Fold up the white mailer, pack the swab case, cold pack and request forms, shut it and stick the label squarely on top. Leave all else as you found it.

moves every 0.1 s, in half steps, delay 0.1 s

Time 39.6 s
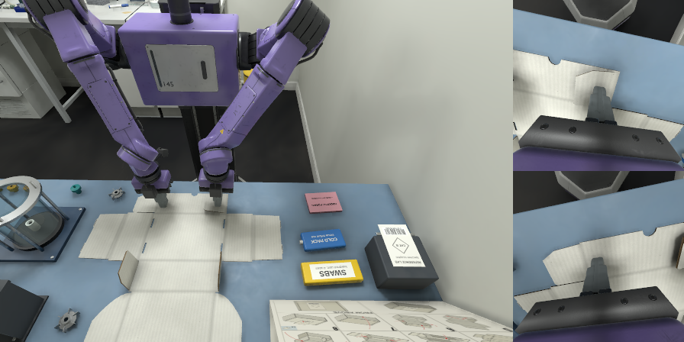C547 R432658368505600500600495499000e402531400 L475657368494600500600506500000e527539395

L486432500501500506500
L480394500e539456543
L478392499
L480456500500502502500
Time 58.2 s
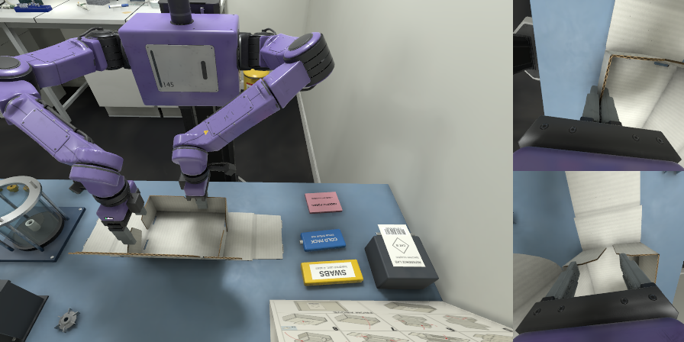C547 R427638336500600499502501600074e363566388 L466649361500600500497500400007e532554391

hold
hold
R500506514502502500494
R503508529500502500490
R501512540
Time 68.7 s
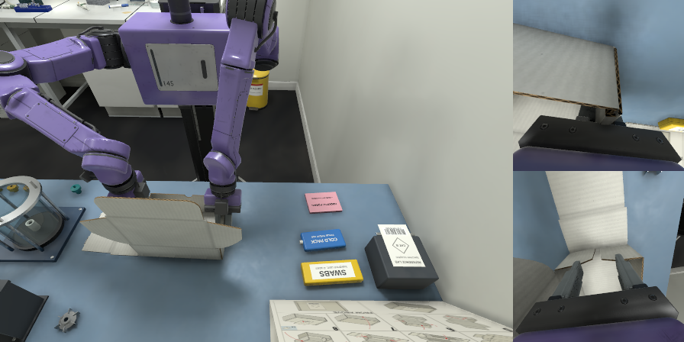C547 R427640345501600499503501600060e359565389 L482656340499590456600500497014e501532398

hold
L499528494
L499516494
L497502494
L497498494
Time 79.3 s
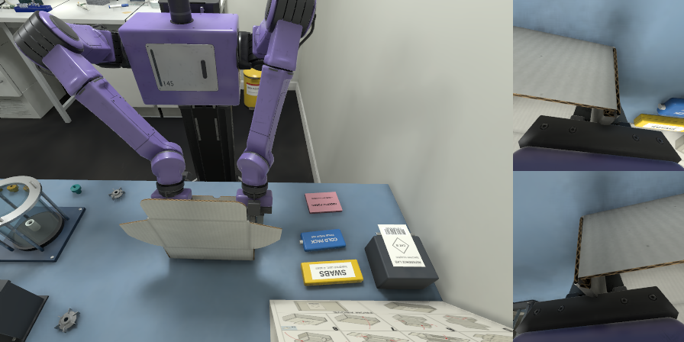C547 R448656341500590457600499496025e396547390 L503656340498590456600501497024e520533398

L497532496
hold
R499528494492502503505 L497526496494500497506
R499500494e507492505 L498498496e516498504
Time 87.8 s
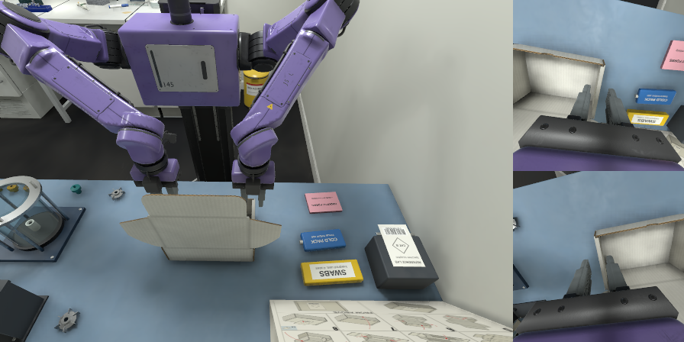C547 R447629350500600499600500498030e381542392 L502629349500600500600500498030e543531409

B505500500
B506500500
hold
hold
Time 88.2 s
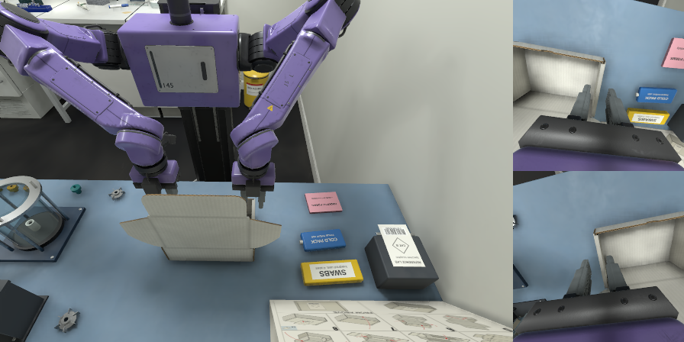C547 R447629348500600499600500498030e381542390 L502629347500600500600500498030e543531407

hold
R500498504
hold
hold
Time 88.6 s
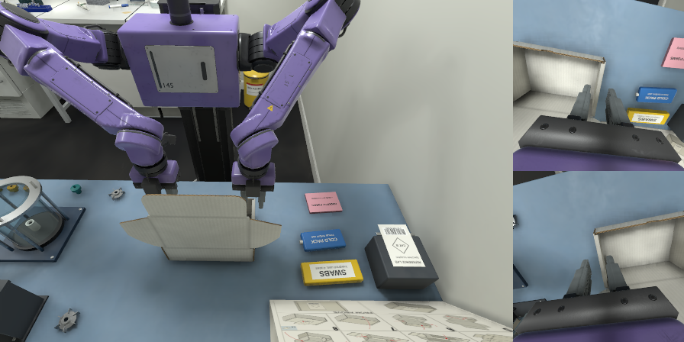C547 R447628349500600499600500498030e381542390 L502628347500600500600500498030e543531407

L531482478500524500518
L564462457500548500536
L594450437500568500500
L607454432500576500514
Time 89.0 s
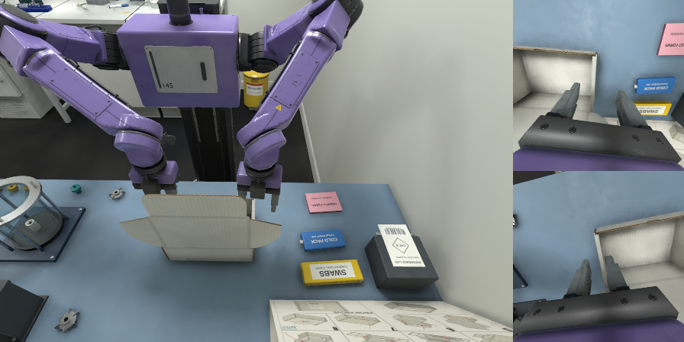C547 R446629348500600499600500498030e381542390 L508625343500600500598500483066e546533408

L611468429500576500500e541550495
L612478427498576498500e534554488
L612494427498576498500e523560479
L610510427498576498500
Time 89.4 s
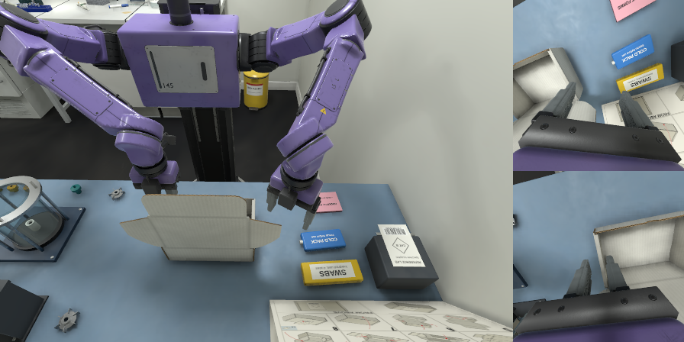C547 R447629348500600499600500498030e381542390 L523620333499600501585501448080e553540408

L605536430498576498500
L599558433498576498500
L586582442498578498500
L572600450498576498500
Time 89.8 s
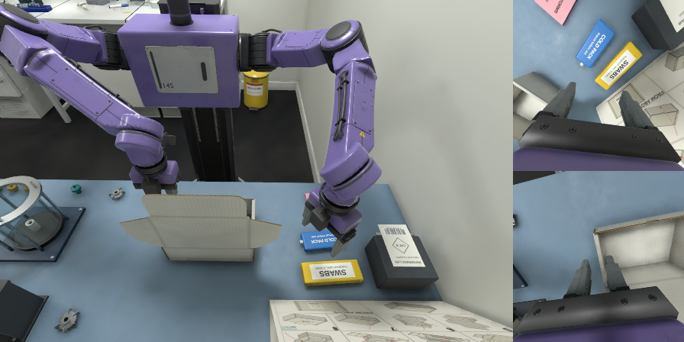C547 R447629348500600499600500498030e381542390 L543625320500600501551501414080e554551402

L555616462498572500500
L540618471498564500500
L522588483498544500500
L509550491
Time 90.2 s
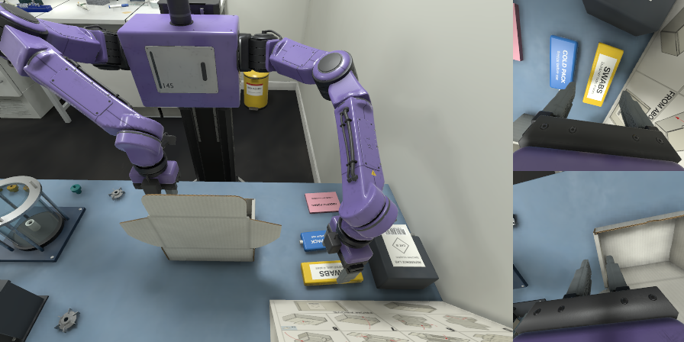C547 R447629348500600499600500498030e381542390 L552643314500600501513501401080e551564396

hold
hold
hold
hold
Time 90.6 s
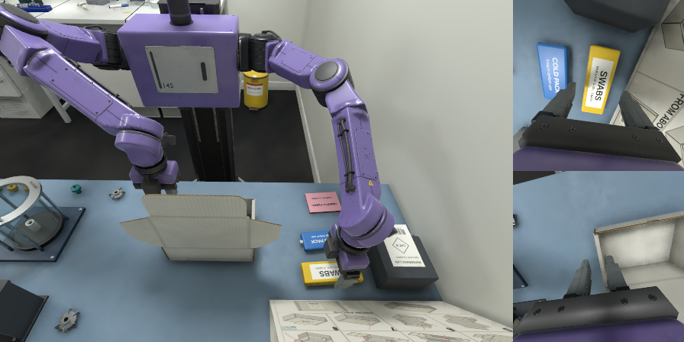C547 R446629348500600499600500498030e381542390 L553647314500600500507500400080e549569394

hold
hold
L500498498
hold
L500500498
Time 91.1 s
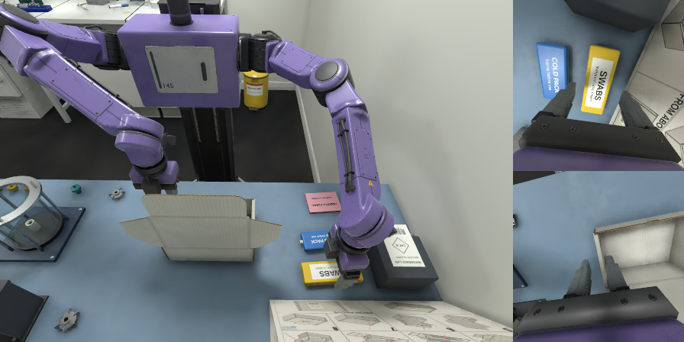C547 R447629348500600499600500498030e381542390 L553647314500600500507500400080e550568394

hold
hold
hold
L500534504500502500500
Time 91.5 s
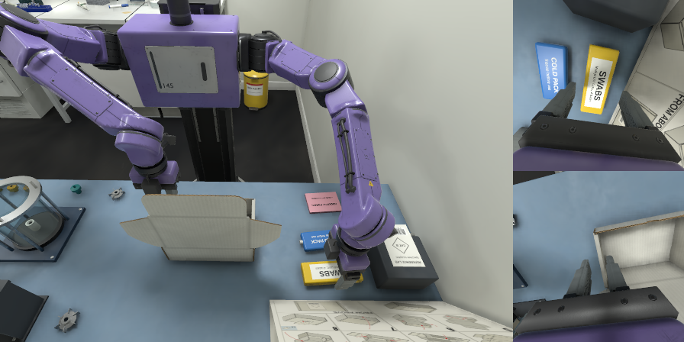C547 R447629348500600499600500498030e381542390 L553647313500600500507500400080e549569394

L501564508
L501574508
L502554504
L500526500
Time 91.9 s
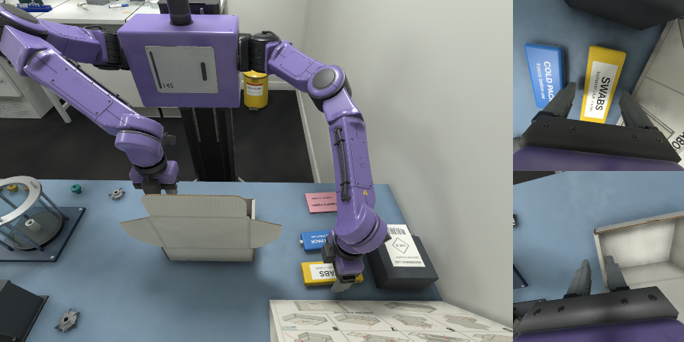C547 R447629348500600499600500498030e381542390 L553656314500600500507500400080e549572393

hold
hold
hold
L500500500500500500497
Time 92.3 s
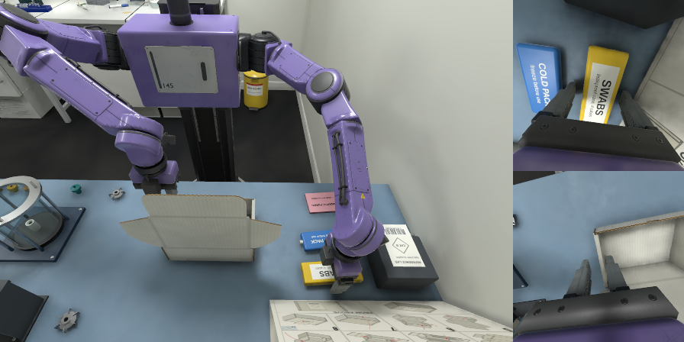C547 R446629348500600499600500498030e381542390 L553658314500600500506500400080e548574393

hold
L500500500500500500497
hold
L500500500500500500497
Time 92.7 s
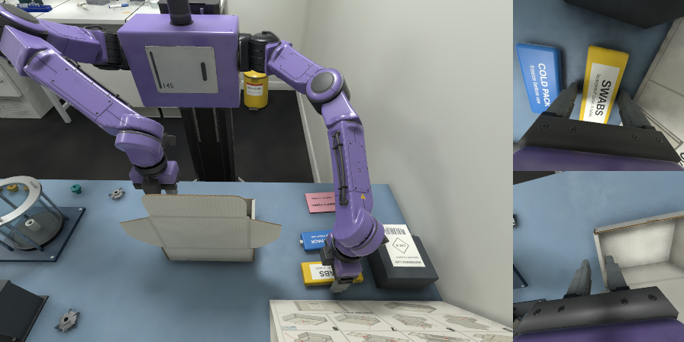C547 R447629348500600499600500498030e381542390 L553658314500600500506500400074e548574393

hold
L500500502500500500497
hold
L500498502500500500497
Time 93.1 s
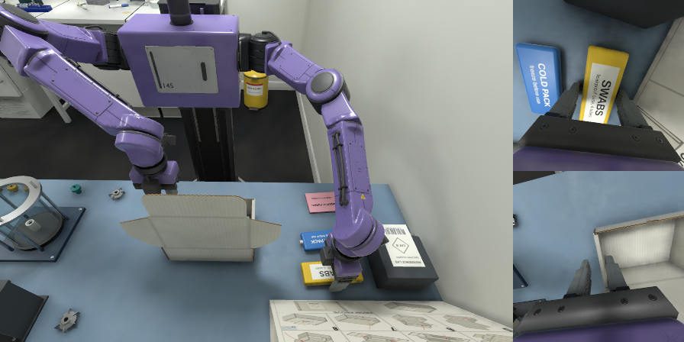C547 R447629348500600499600500498030e381542390 L553658314500600500506500400068e548574393

L500498500
L500500500500500500497
hold
L498500500500500500497
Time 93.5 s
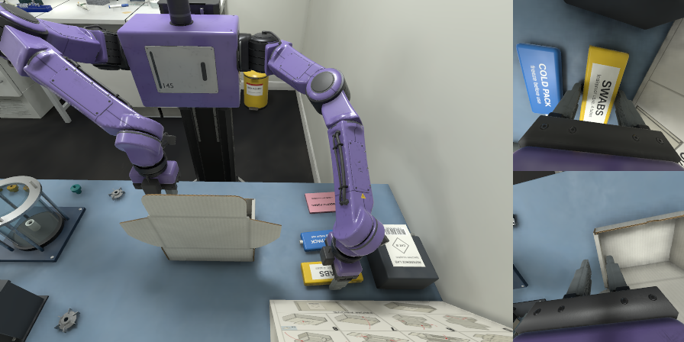C547 R447629348500600499600500498030e381542390 L553658314500600500506500400062e548574393

hold
L500498500500500500497
hold
L500500500500500500497
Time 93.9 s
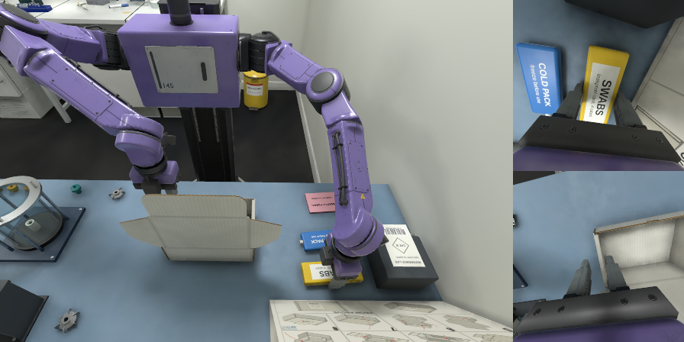C547 R447629348500600499600500498030e381542390 L553658314500600500506500400056e548574393

hold
L500500500500500500497
Le505504505
hold
hold
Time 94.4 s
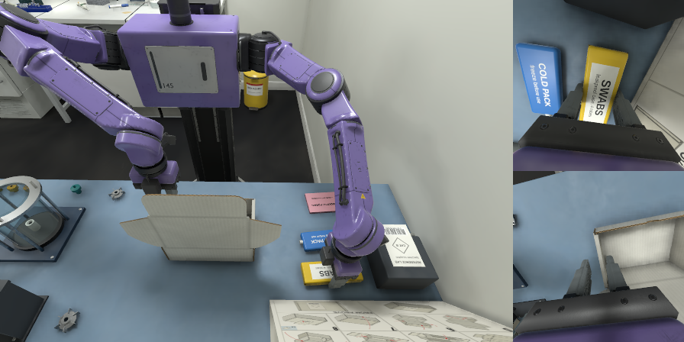C547 R447629348500600499600500498030e381542390 L553658314500600500506500400053e548574393

hold
hold
R466488496501500494485 L500454500
R431476490499500490470 L500410502
R399466486500500486500e390492527 L497368506e531430528
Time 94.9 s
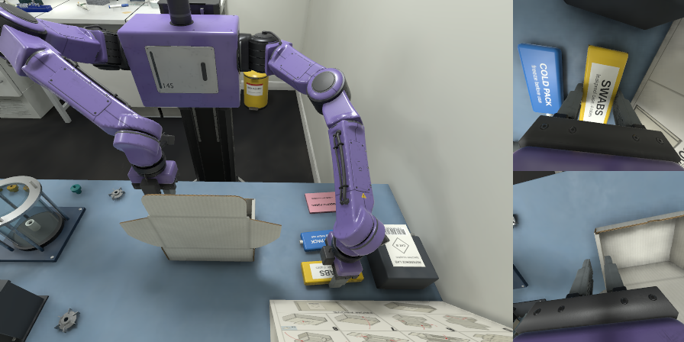C547 R445628348501600499600499498009e380542390 L553655314500600500506500400053e549574393

R387464486500500484500e383500534 L493358521500502498500e538428537
R387464486502500484500e385508538 L489368545
R389466485502500484500e392512543 L489386571
R391464483500498484500e398516548 L486412599500502500500
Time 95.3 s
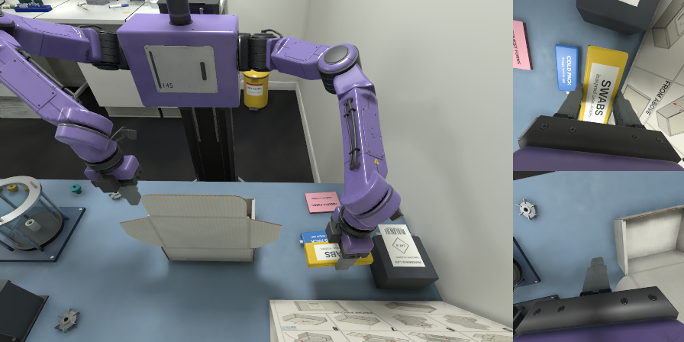C547 R427622345511599499599489498000e362541395 L552633318501600500506500400053e554562399

R391464485500498484500e405520551 L480432618500504502500
R389462487500500486500e415520552 L460452628
R395466487501500488500e428522548 L441466622
R425476489501500492500 L412484594502504500500
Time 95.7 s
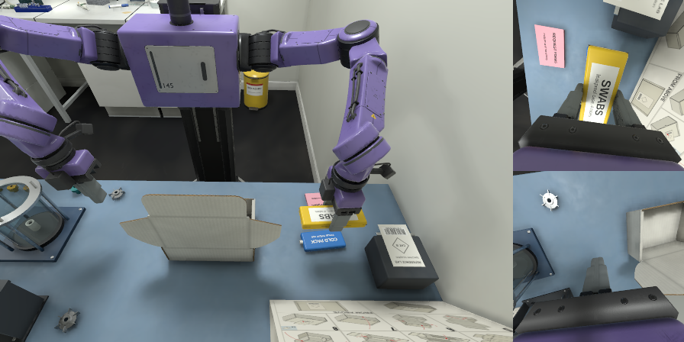C547 R409616343520598499598480499000e345544403 L548622336500600499504499400053e567554415

R459488493 L388500561
L370512529
L360522507504502500500
L358524495e440474430
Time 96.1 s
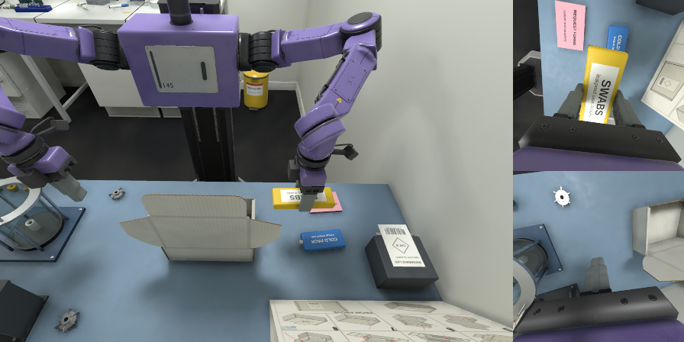C547 R401614342523597500597477499000e339546408 L531622346501600499502499400053e570551421

L356526493502504502500e432480425
L356524491e426486427
L356526491500504502500e420486428
L356524491e412490429
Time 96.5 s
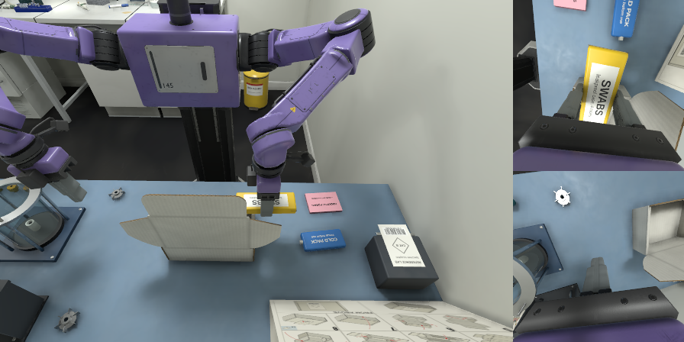C547 R401614342522597500597478499000e339546408 L508626345501600500501500400053e559546409

L356526491500504500500e405494432
L356526491e401502436
L364524492
L400516494
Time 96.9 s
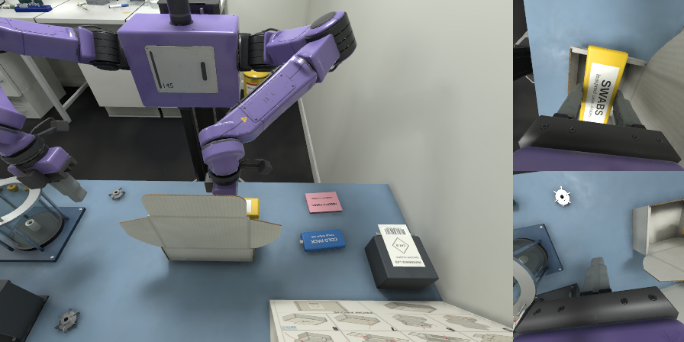C547 R401614342522597500597478499000e339546408 L485630343501600500499500400053e544545398

L444510497
hold
hold
hold
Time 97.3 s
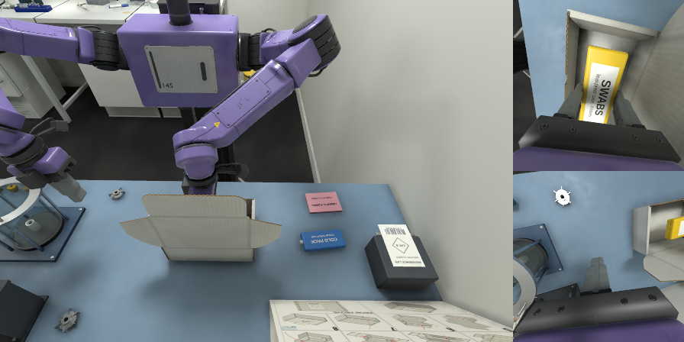C547 R401614342522597500597478499000e339546408 L475632343501600500499500400053e534546393

L500498500500500502500
hold
hold
hold
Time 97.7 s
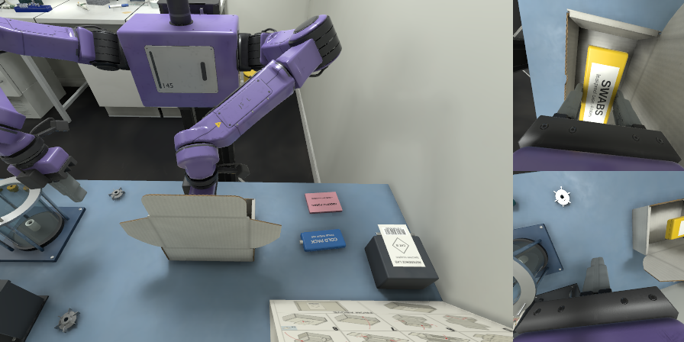C547 R401614342522597500597478499000e339546408 L475632343500600500499500400053e535546393

L500500500
L500508500
L500544502
L499586506
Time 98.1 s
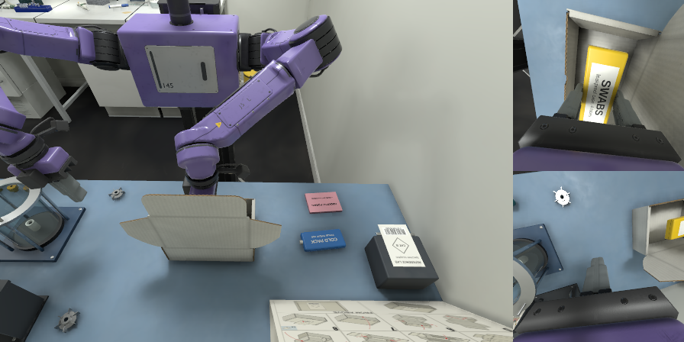C547 R401614342522597500597478499000e339546408 L475632343500600500499500400053e535546393

L499620506e487558472
L500628504e485564472
L500604502e487554478
L502570500e490540485
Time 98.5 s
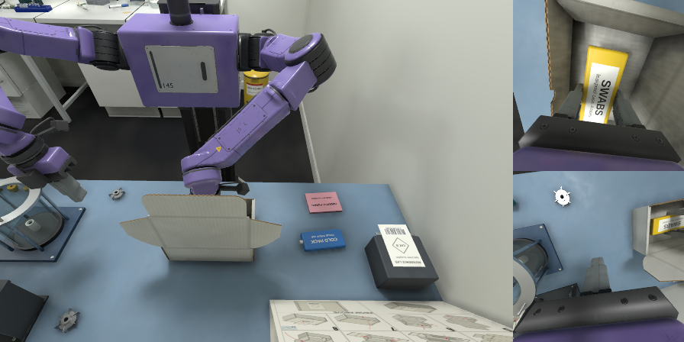C547 R401614342522597500597478499000e339546408 L475650343500600500499500400053e533553389

L500536500
L500514500498498500514
hold
hold
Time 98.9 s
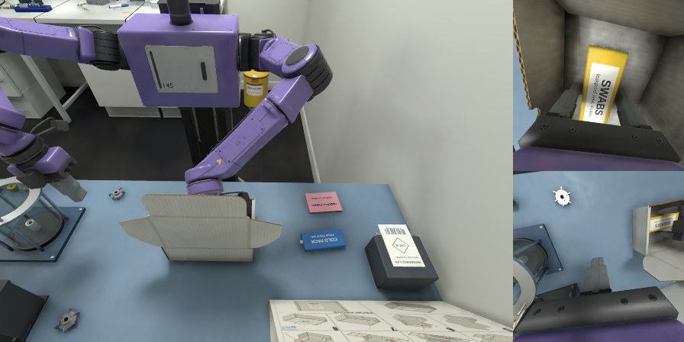C547 R401614342522597500597478499000e339546408 L475657343500600500499500400067e532558387

L500498500500500500500
hold
hold
L500500500
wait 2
L500456500
L500412500500500500503
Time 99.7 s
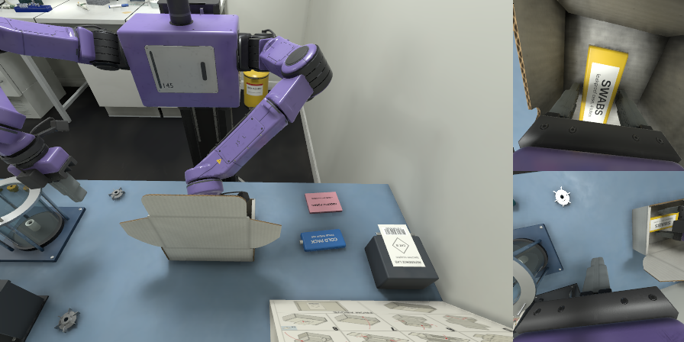C547 R401614342522597500597478499000e339546408 L475657343500600500500500400067e532558387

L502372500e521434529
L508366503e526436533
L530372504e540444539
L556384505502498500505e553452547
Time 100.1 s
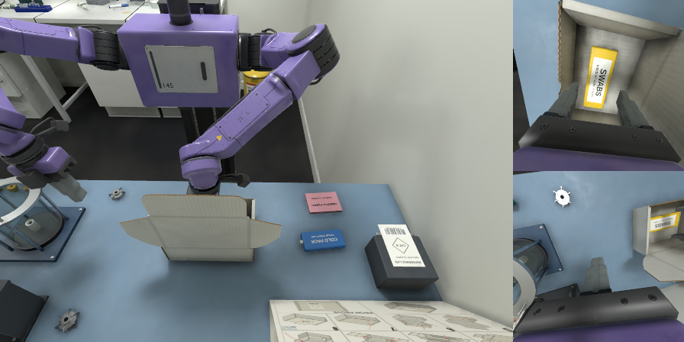C547 R401614342522597500597478499000e339546408 L475641343500600499500499400070e534550391

L586406506e570464555
R502500500 L608426509502496500500e579476560
L624448511e585490563
L634462512500496498506e587502565
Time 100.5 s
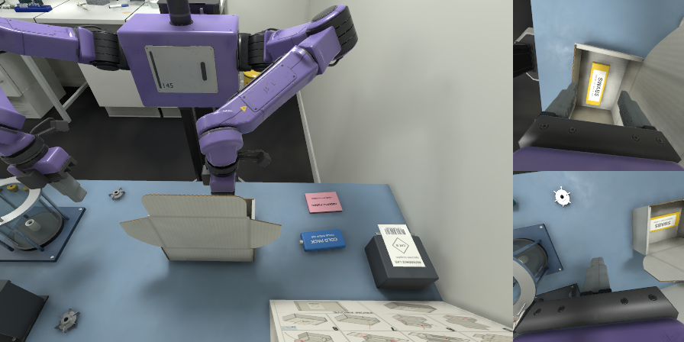C547 R401614342522597500597478499000e339546408 L489623344500600500501500400075e544543399

L637478513e585514567
L639490513e579522566
L640498511502496500500e573530565
L640502511e569534565
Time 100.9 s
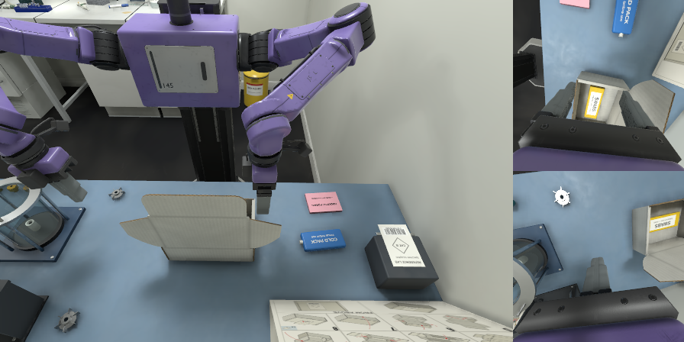C547 R402614342522597500597478499000e339546408 L511619346500600499502499400081e559544410

L640502511e563538564
L640502511500498498500e555538561
L639502503e544538552
L632506490500496498500
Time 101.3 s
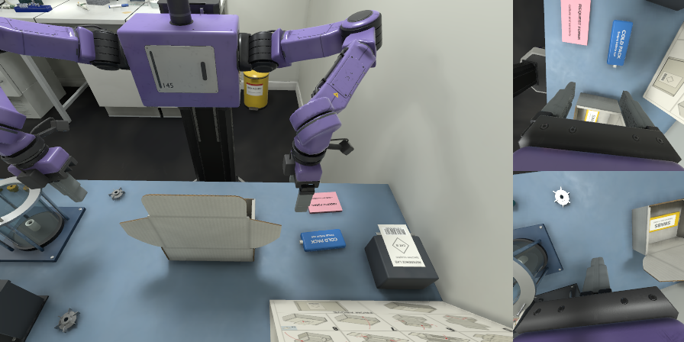C547 R402614342522597500597478499000e339546408 L530619348499600500504500400081e569550421

L609524465
L579548443500496498500
L547584443
L526610455500496498500
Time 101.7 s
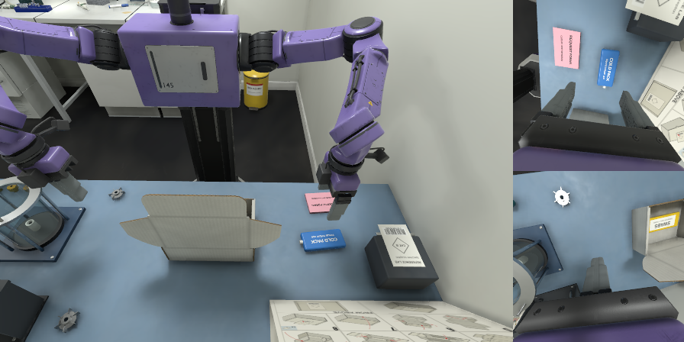C547 R402614342522597500597478499000e339546408 L550623342499600500506500400081e572554423

L513630473e487540460
L508630487
L503596494
L500554498
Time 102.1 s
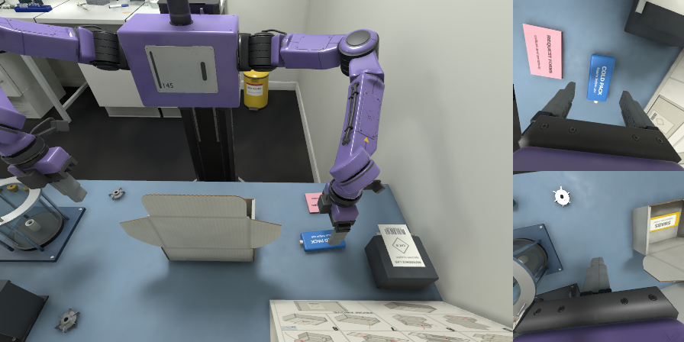C547 R402614342522597500597478499000e339546408 L553643338500600501507501400081e569559416

hold
hold
hold
hold
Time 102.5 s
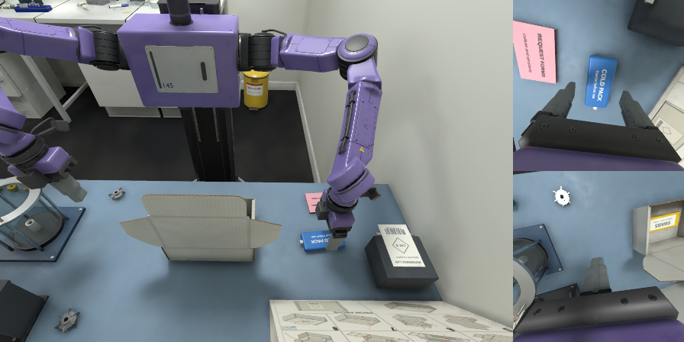C547 R402614342522597500597478499000e339546408 L552647337500600500507500400081e568561414

L498536500500496500500
L496568500500494500500
L496576500
L498554500
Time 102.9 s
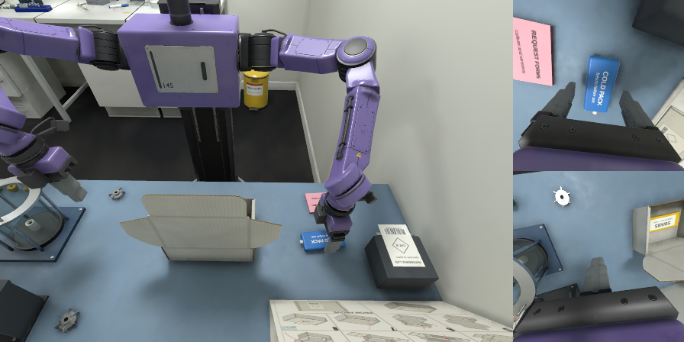C547 R402614342522597500597478499000e339546408 L552653337500600500509500400081e568562413

L500526500
hold
hold
hold
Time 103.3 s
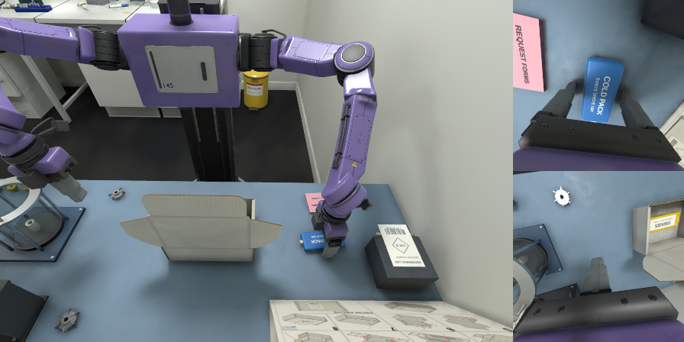C547 R402614342522597500597478499000e339546408 L552658337500600500510500400081e567565411

L500500500500500500497
hold
hold
L500500500500500500497
hold
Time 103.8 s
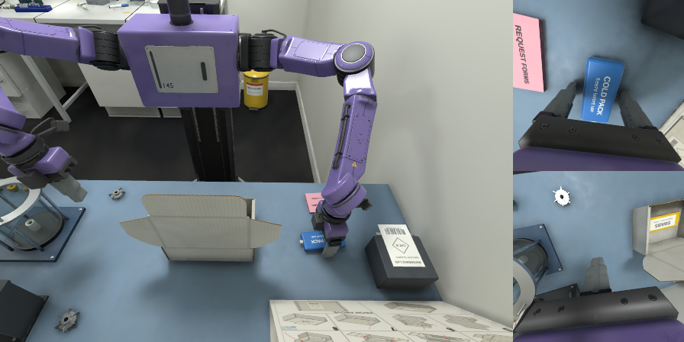C547 R402614342522597500597478499000e339546408 L552658337500600500510500400078e567565411

L500500500500500500497
hold
L500500500500500500497
hold
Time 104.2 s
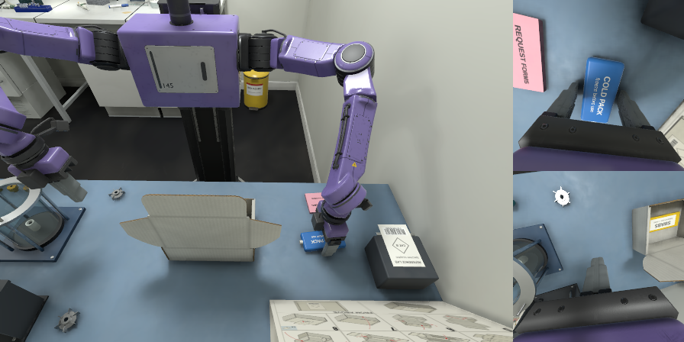C547 R402614342522597500597478499000e339546408 L552658337500600500510500400072e567565411

L500500500500500500497
hold
L498498500500500500497
hold
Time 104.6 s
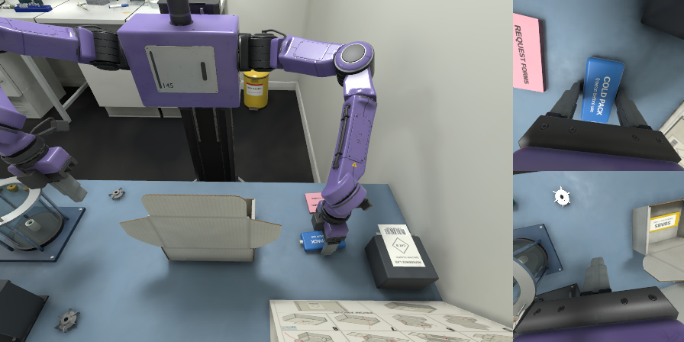C547 R402614342522597500597478499000e339546408 L552658337500600500510500400066e567565410

L500500500500500500497
L500500500
L500500500500500500497
hold
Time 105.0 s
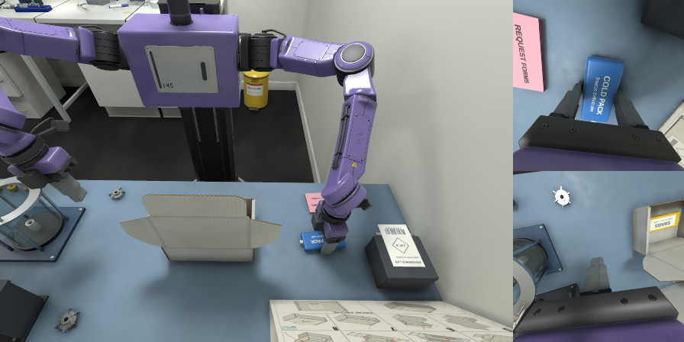C547 R402614342522597500597478499000e339546408 L552658337500600500510500400060e567565410

L500500500500500500497
hold
L500500500500500500497
hold
hold
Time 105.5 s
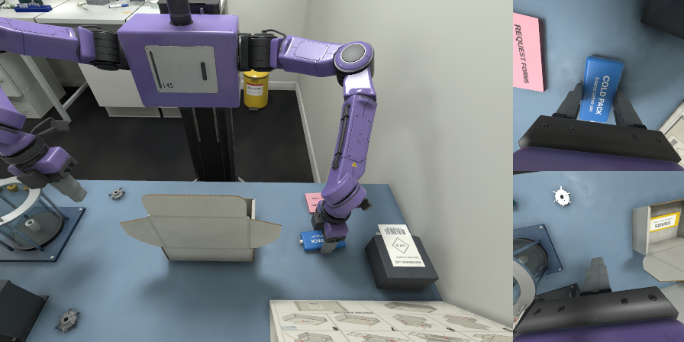C547 R402614342522597500597478499000e339546408 L552658337500600500510500400055e567565410

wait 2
L500456500
L500412502e515472528
L500370502e518458538
L497360510e517460540
L491360521500502500500e519460547
